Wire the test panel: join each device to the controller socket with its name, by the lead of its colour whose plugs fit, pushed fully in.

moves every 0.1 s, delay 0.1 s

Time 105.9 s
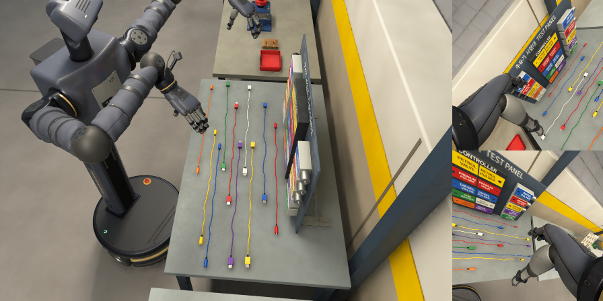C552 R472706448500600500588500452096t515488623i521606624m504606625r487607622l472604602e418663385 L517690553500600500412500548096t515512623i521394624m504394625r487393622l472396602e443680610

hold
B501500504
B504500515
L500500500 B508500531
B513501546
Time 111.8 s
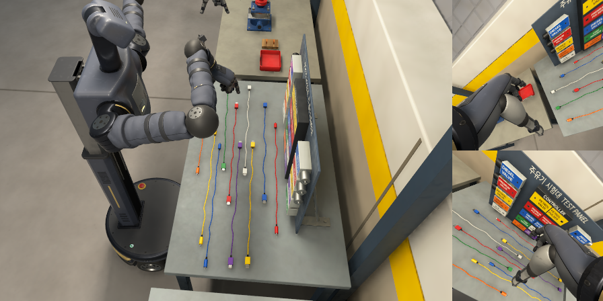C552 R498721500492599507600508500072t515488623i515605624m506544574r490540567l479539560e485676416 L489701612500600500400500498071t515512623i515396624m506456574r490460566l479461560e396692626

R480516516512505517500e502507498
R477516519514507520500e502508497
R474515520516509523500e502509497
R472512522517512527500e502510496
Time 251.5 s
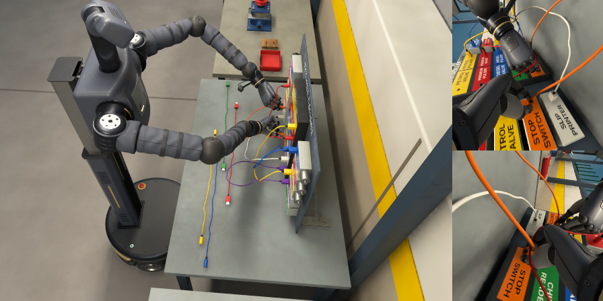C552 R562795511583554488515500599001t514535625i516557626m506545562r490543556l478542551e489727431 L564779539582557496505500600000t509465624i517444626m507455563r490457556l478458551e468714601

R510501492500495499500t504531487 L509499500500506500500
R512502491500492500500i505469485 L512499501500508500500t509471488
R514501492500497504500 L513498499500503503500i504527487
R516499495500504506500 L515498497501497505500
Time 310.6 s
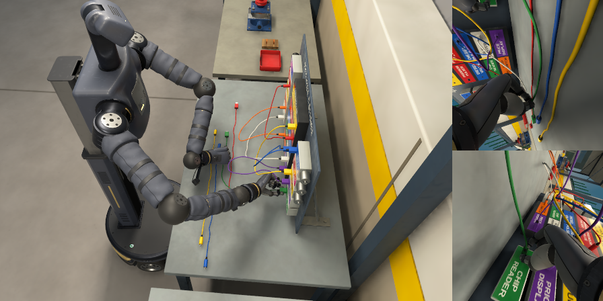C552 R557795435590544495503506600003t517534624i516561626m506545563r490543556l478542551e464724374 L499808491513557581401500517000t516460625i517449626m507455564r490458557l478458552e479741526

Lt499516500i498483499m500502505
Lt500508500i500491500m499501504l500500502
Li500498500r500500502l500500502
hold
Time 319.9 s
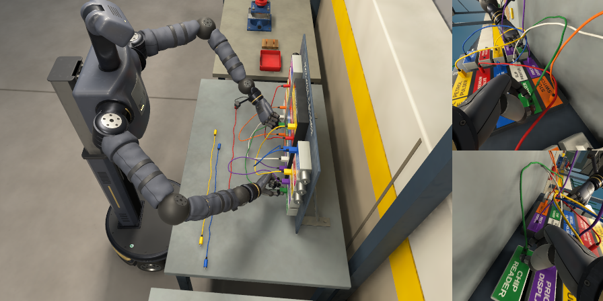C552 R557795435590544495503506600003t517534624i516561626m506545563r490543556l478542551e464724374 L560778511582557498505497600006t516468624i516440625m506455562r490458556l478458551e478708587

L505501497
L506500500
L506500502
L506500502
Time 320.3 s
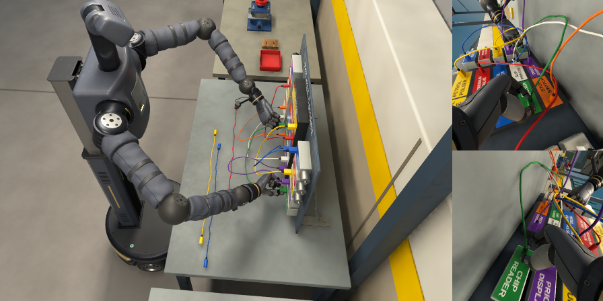C552 R557795435590544495503506600003t517534624i516561626m506545563r490543556l478542551e464724374 L560779510582557498505497600006t516468624i516440625m506455562r490458556l478458551e479708587

hold
hold
hold
L504500501
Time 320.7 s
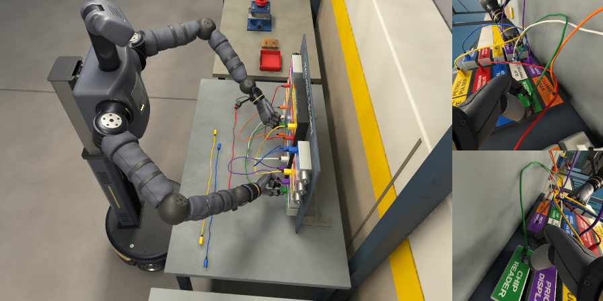C552 R557795435590544495503506600003t517534624i516561626m506545563r490543556l478542551e464724374 L561778511582557497505497600006t516468624i516440625m506455562r490458556l478458551e479708587

hold
Lt499485496i502513496r500499499
hold
hold
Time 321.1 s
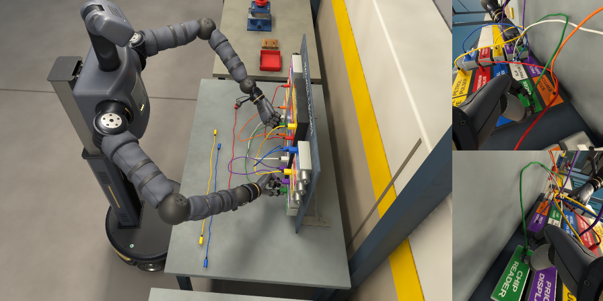C552 R557795435590544495503506600003t517534624i516561626m506545563r490543556l478542551e464724374 L561778511582557497505497600006t516468624i516439625m506455562r490458556l478458551e479708586

hold
hold
hold
hold
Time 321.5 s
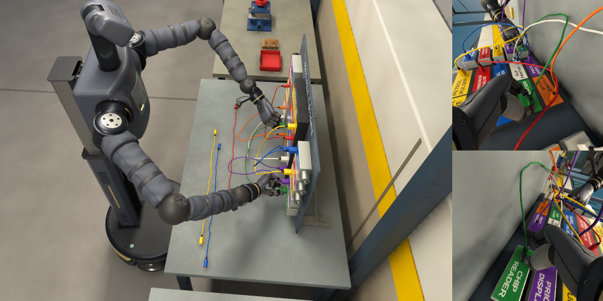C552 R557795435590544495503506600003t517534624i516561626m506545563r490543556l478542551e464724374 L561778511582557497505497600005t515467624i515439625m506455562r490457556l478458551e479708586

hold
L505501502t500483493i503518493m500500501
L507500503t502472488i505528487r500500501
L508500502t503468484i506533483
L508500502500499500500i506533483
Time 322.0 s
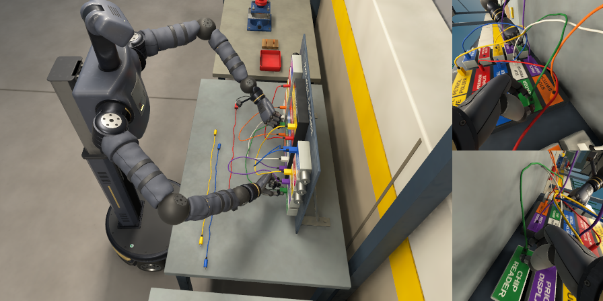C552 R557795435590544495503506600003t517534624i516561626m506545563r490543556l478542551e464724374 L562778511582558497506497600004t515466623i517439625m506455563r490457556l478458551e479708586

Lt504469485r499500499
hold
L506501502
hold
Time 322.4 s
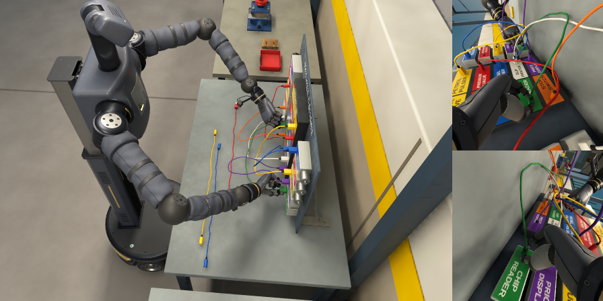C552 R557795435590544495503506600003t517534624i516561626m506545563r490543556l478542551e464724374 L563778511582558497505497600004t514466623i517439625m506455563r490457556l478459551e479708586

hold
hold
hold
hold
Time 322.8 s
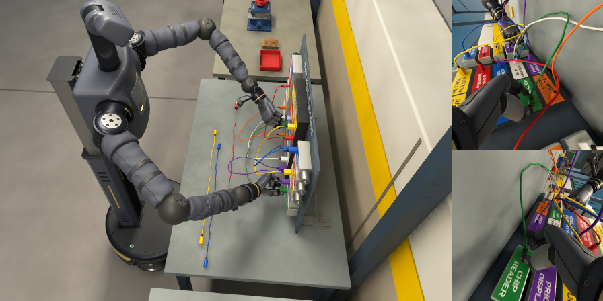C552 R557795435590544495503506600003t517534624i516561626m506545563r490543556l478542551e464724374 L563778511582558497505497600004t514466623i516439625m506455563r489458556l478459551e479708586

hold
hold
Lt506469486r500499500
Lt505471487i505531485m500500499
L503502501t504478492i503524490
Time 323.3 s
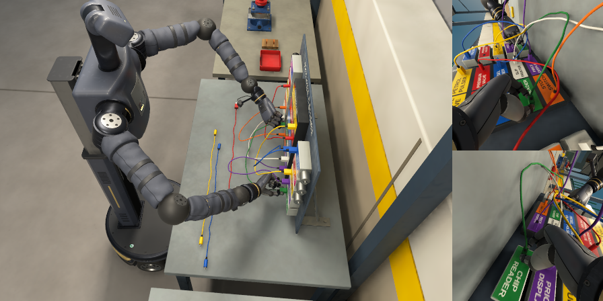C552 R557795435590544495503506600003t517534624i516561626m506545563r490543556l478542551e464724374 L563778511582558497505497600004t515466623i516439625m506455563r490457556l478459551e479708586

L501503500t502484495i502519493
L500503499t502487496i498516494
Lt504489497i495513495
Lt505490497i500510497
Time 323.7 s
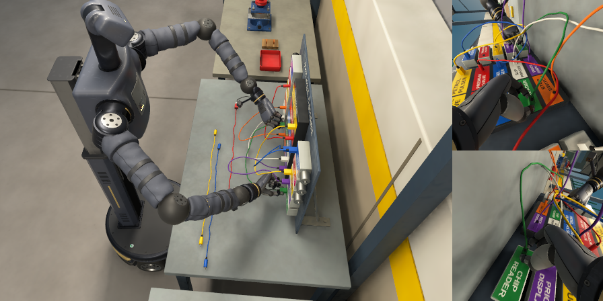C552 R557795435590544495503506600003t517534624i516561626m506545563r490543556l478542551e464724374 L562778511582558498505497600006t514468624i516440625m506455562r490457556l478459551e479708586

Lt503490497i501508497
Lt502491498i501507498
Lt501492498
Lt500496499i500504499
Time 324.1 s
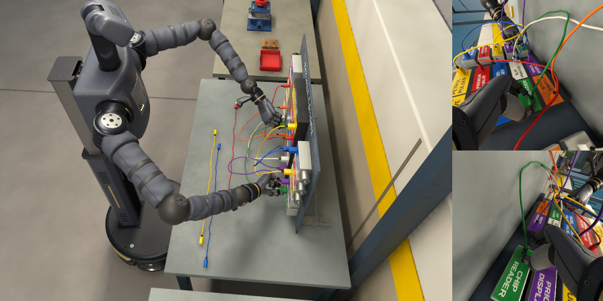C552 R557795435590544495503506600003t517534624i516561626m506545563r490543556l478542551e464724374 L562778511582557498505497600006t517468624i515438625m506455562r490457556l478459551e479708586

Lt500499500i500501500
L502501500t500502500i500499500
Lt500503500i500498500
Li500498500
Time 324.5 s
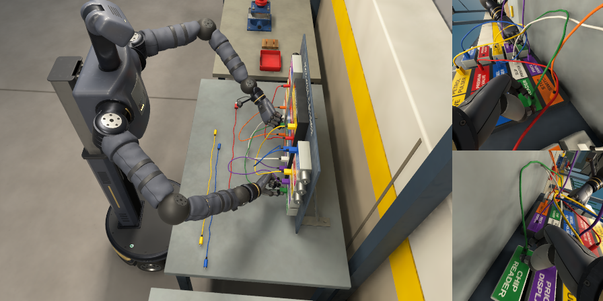C552 R557795435590544495503506600003t517534624i516561626m506545563r490543556l478542551e464724374 L563778511582557498505497600009t517470624i515437625m506455562r490457556l478459551e479708586

hold
Lt499501500i500498500m500500502r500500503l500501503
Lt499501500m500501507r500502506
L495502500499501500500m500501505r500501503l501503504
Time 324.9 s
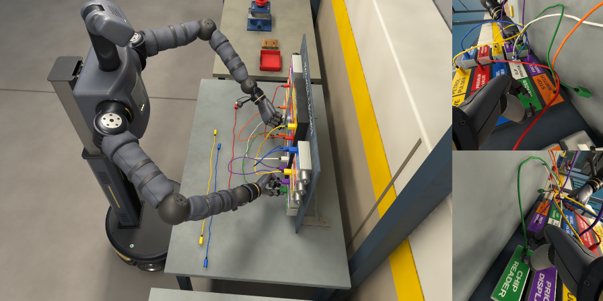C552 R557795435590544495503506600003t517534624i516561626m506545563r490543556l478542551e464724374 L563778511582557498505497600012t516471624i515435625m506455563r490457558l478459553e479708586

L485505501498502500500t499501500m500501507r500502505l501501504
L483506503497503500500m500499504r500501505l501501504
L491504506m500499504r500502503l500499503
L500502506m500500502r500500502l500500502
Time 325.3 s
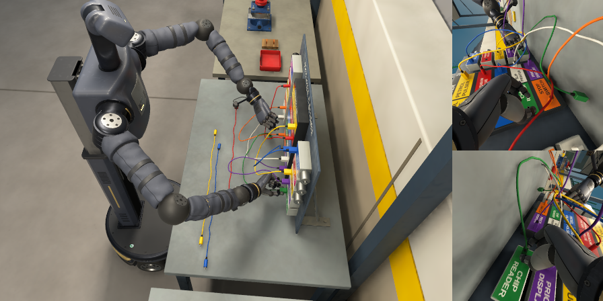C552 R557795435590544495503506600003t517534624i516561626m506545563r490543556l478542551e464724374 L557780511582557494508500600012t516472624i515434625m507456571r490460564l479461558e476711590

L502501503m500500502
hold
Lm500500502
hold
L501501499t499496500i500505500
L501501498
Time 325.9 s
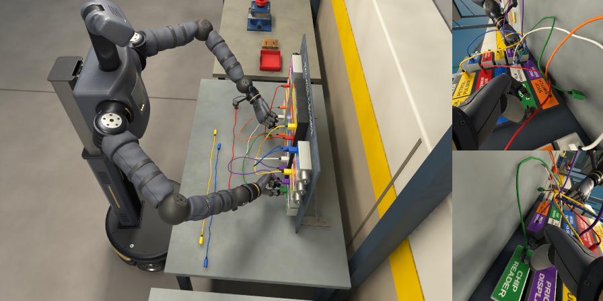C552 R557795435590544495503506600003t517534624i516561626m506545563r490543556l478542551e464724374 L557780513582557494508500600012t516472624i515434625m507456574r490460566l478461559e475713592

L501501497t500496500i500505500
L501500497t500496500i500506500
L501500497t500496500
Lt500496500i501506500
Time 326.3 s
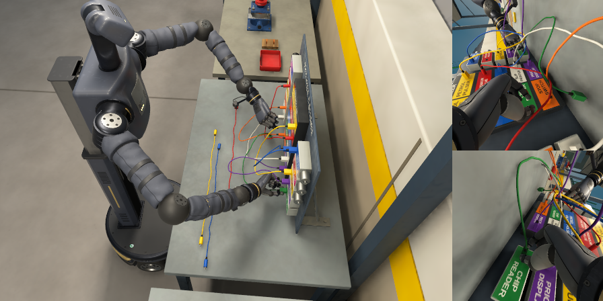C552 R557795435590544495503506600003t517534624i516561626m506545563r490543556l478542551e464724374 L557780512582557494508500600005t515468624i516440626m507456575r490460566l478461559e476712591

L501501498t500496500i501506500
L502499499t500496500i501506499
L505498500t500496500
L509498501t500496500
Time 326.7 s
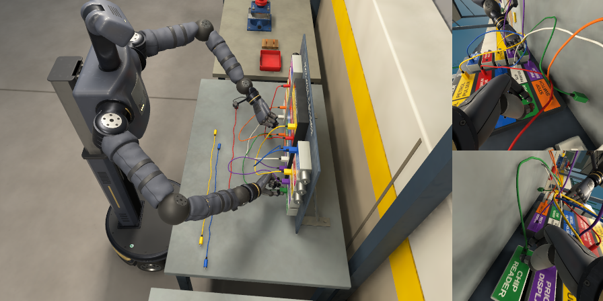C552 R557795435590544495503506600003t517534624i516561626m506545563r490543556l478542551e464724374 L557780511582557494508500600000t515463624i517447626m507456575r490460566l478461559e476712590

L511498501t500495500i500501500
L514498502t500498499
L515499502t501493498i501507498m500500498r500500499l501500499
L513499502t500495498i501506498m500500497r500500497l501500497
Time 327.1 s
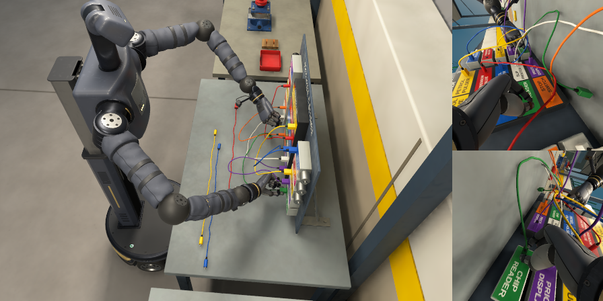C552 R557795435590544495503506600003t517534624i516561626m506545563r490543556l478542551e464724374 L562778512582557494508500600000t515460625i516447626m507456575r490460566l478461559e477712589

L510499501m500500497
Lm500500497r500500497
Lm500500497r500499498l500499498
Lr500499498
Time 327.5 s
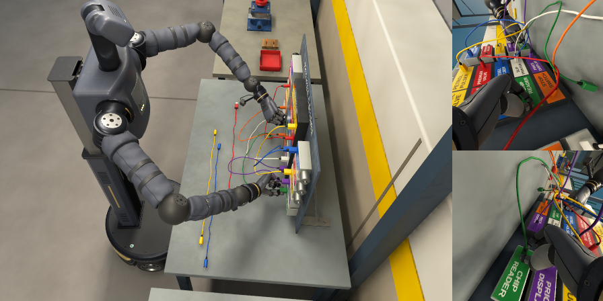C552 R557795435590544495503506600003t517534624i516561626m506545563r490543556l478542551e464724374 L565778512582557494508500600000t515460624i517449625m507456571r490460563l479461557e478712587

hold
L499501500t501497499i501503499
L494501500t501503499i500497500m500501502r500500502l500500502
L487500498500499500500t500509500i499490500m500501504r500500503l500500503
L479499497500498500500t500511500i498488500m500500505r500499503
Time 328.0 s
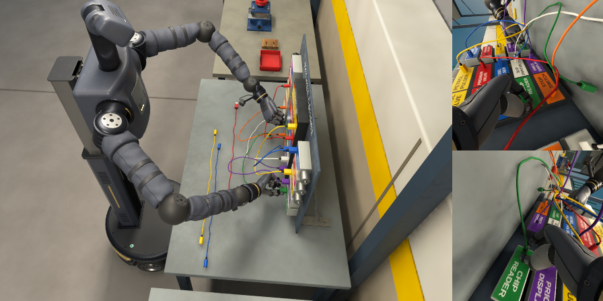C552 R557795435590544495503506600003t517534624i516561626m506545563r490543556l478542551e463724374 L564778512582557494508500600000t515460624i517448626m507456569r490459561l479460555e478712588

L475499495500495500500r500500502l500500502
L477500493500491501500i499495500r500500502e501485500
L480502492500487501500e506485492
L483502491500483500500r500501501l501501501e509487487
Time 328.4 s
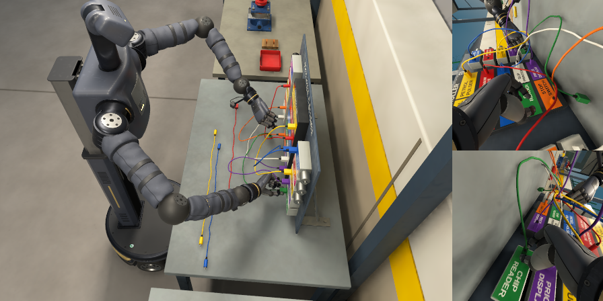C552 R557795435590544494503506600003t517534624i516561626m506545563r490543556l478542551e464724374 L554777510582557500500500600009t515471624i515436625m507456574r490459565l478460558e477707590

L484503491500481500500
L485502492500481500500
L485502492500481500500
L485503492501481500500t500499500
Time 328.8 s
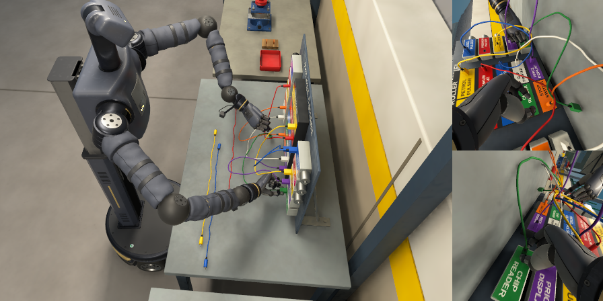C552 R557795435590544495503506600003t517534624i516561626m506545563r490543556l478542551e463724373 L547778507579557521474501597010t515471624i515436625m507456574r490460566l479461559e481705584

L486503492501482500500e511505475
L487504492500483500500
L489507493500484500500
L492512494500486501500
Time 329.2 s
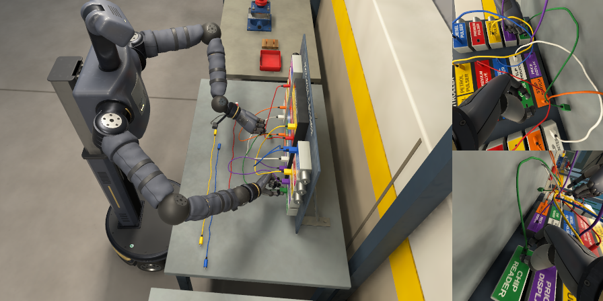C552 R557795435590544495503506600003t517534624i516561626m506545563r490543556l478542551e463724374 L540779505571557541450501587010t515470624i515436625m507456574r490460566l479461559e485708574

L496516496500489500500
L499519497501491500500
L501518498501493500500e502513485
L501513498500496500500e501509490
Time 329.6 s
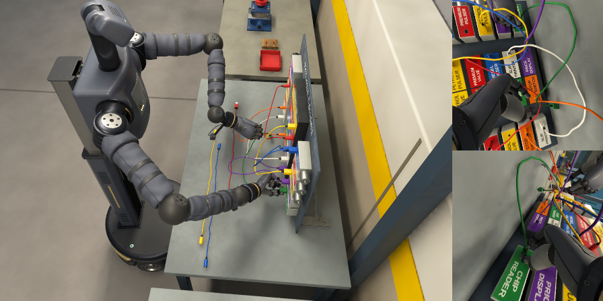C552 R557795435590544495503506600003t517534624i516561626m506545563r490543556l478542551e463724374 L537785503563557553436500576009t515470624i515436625m507456574r490460566l479461559e487715566

L501508499500498500500e500506495
L501504500e500503498
Le500501499
hold
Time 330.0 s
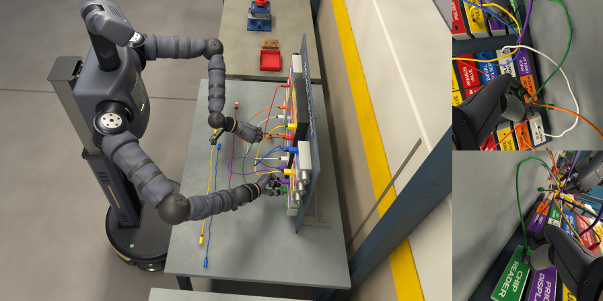C552 R557795435590544495503506600003t517534624i516561626m506545563r490543556l478542551e464724374 L537789503560557556432500574009t515470624i515436625m507456574r490460566l479461559e487718563

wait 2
Lt499496500i500504500
hold
Lt500496500i500505500
Lt500497500i500505500
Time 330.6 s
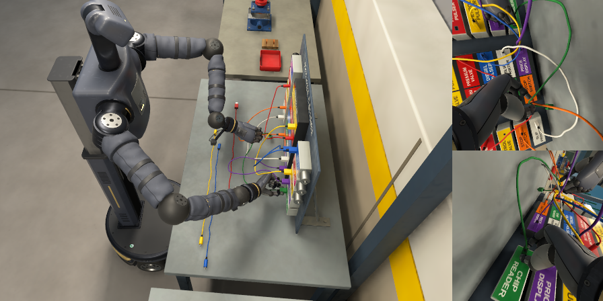C552 R557795435590544495503506600003t517534624i516561626m506545563r490543556l478542551e464724374 L537789503560557556432500574005t515468624i515438626m507456574r490460566l479461559e487718563

Lt500497500i500505500
Lt500497500i501506500
Lt500497500i501506500
Lt500497500i501506499
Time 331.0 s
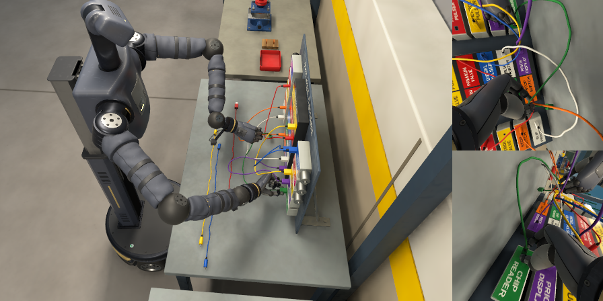C552 R557795435590544495503506600003t517534624i516561626m506545563r490543556l478542551e464724374 L537789503560557556432500574000t515464624i516444626m507456574r490460566l479461559e487718563

Lt500496500i501506498
Lt500495500i501506498
Lt500495500
Lt500494500i501505499
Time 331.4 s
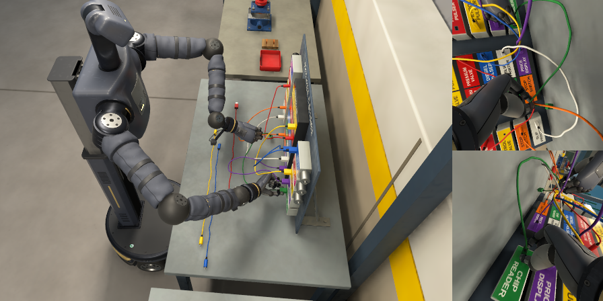C552 R557795435590544495503506600003t517534624i516561626m506545563r490543556l478542551e464724374 L537789503560557556432500574000t515462625i517447626m507456574r490460566l479461559e487718563

Lt500495499i500505499
Lt501489496i502512496m500500498r500500498l500500498
Lt502483493i503518493m500500497r500500497
Lt501481493i503518493m500500497r500500497l501500497
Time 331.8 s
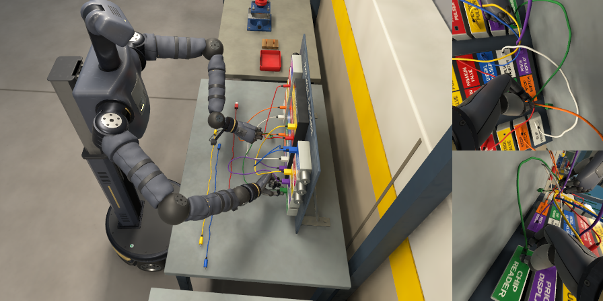C552 R557795435590544495503506600003t517534624i516561626m506545563r490543556l478542551e464724374 L537789503560557556432500574000t515461625i517448626m507456574r490460565l479461559e487718563

Lt502479493i503518493m500500497r500500497
Lt501479493m500500497r500500497l501499498
Lm500500497r500500497l500500498
Lt502479493m500500497r500500497l500500498
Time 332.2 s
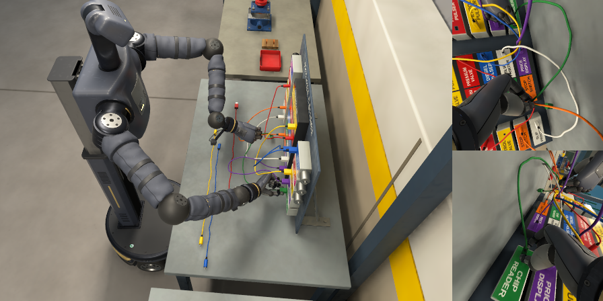C552 R557795435590544495503506600003t517534624i516561626m506545563r490543556l478542551e464724374 L537789503560557556432500574000t515460625i517449625m507456570r490460562l479461556e487718563

L502499501m500500497l500500498
L503497502m500500497r500499497l500499498
L504492505m500500497l500499498
L506487508m500500497
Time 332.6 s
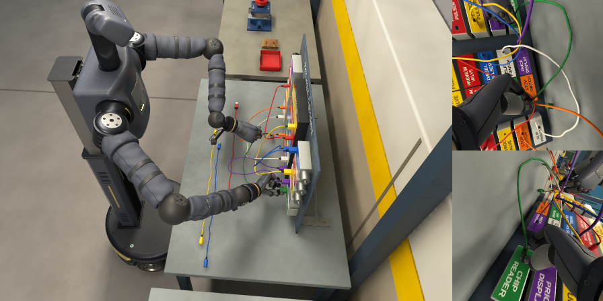C552 R557795435590544495503506600003t517534624i516561626m506545563r490543556l478542551e464724374 L537788503560557555432500574000t515459625i516448626m507456566r491460558l479460553e487717563

L508481509m500499498r499499499l500499499
L508476508e500480509
L507472506r499499499l500499499e500477508
L505469504r500498499e499477509
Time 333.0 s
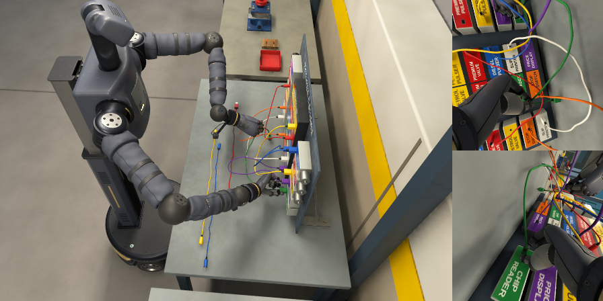C552 R557795435590544495503506600003t517534624i516561626m506545563r490543556l478542551e463724374 L540780507560557555432500574000t515459625i516448626m507455563r490459557l478459551e487712568

L502466503e499478509
L500464502e497478509
L497464500500499500500e498477505
L492467499500498500500
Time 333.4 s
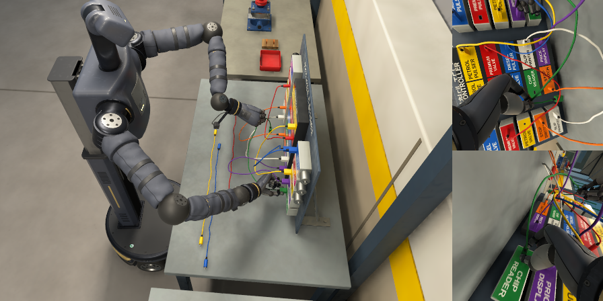C552 R557795435590544495503506600003t517534624i516561626m506545563r490543556l478542551e463724373 L540766508561557555433500574000t515459625i516448626m507455563r490457556l478458551e486702571

L486472498500497500500
L477481497500494501500
L470489498500490500500
L466498500500487500500e505501481
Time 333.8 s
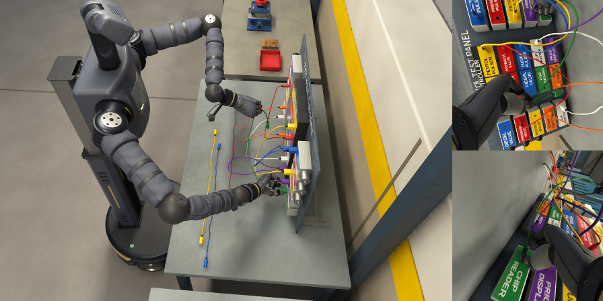C552 R557795435590544495503506600003t517534624i516561626m506545563r490543556l478542551e464724374 L534754508557558558429500570000t515459625i516448626m507455563r490457556l478458551e485695572

Re501500500 L466505503501484500500
L466509505501482500500
L467513506500481501500e507508474
L467516507500481501500e505506470
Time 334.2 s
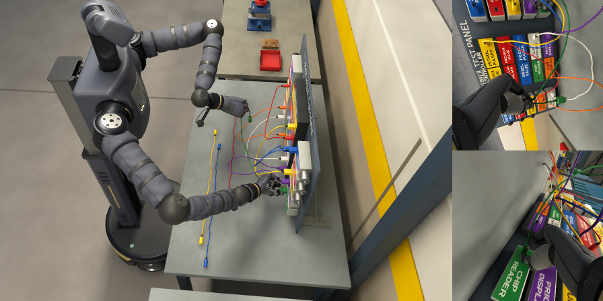C552 R557795435590544495503506600003t517534624i516561626m506545563r490543556l478542551e464724374 L518754509544557569415501553000t515459625i516448626m507455563r490457556l478458551e488697563

L471517507501482500500e504495467
L476521507501483500500e503489467
L484523507500485500500e501493470
L489527506500489501500e501505480
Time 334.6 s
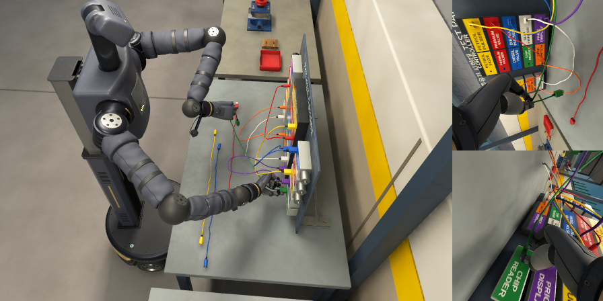C552 R557795435590544495503506600003t517534624i516561626m506545563r490543556l478542551e464724374 L505761512525557578405500530000t515459625i516448626m507455563r490457556l478458551e490696550

L494525506500492501500e501511489
L498518504500495500500e501511495
L499511502500497500500e500509496
L500506501e500504498
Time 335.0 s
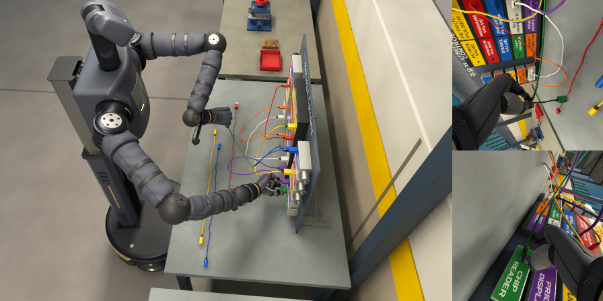C552 R557795435590544495503506600003t517534624i516561626m506545563r490543556l478542551e464724374 L501771515515557581402500518000t515459625i516448626m507455563r490457556l478458551e490699544

hold
hold
hold
hold
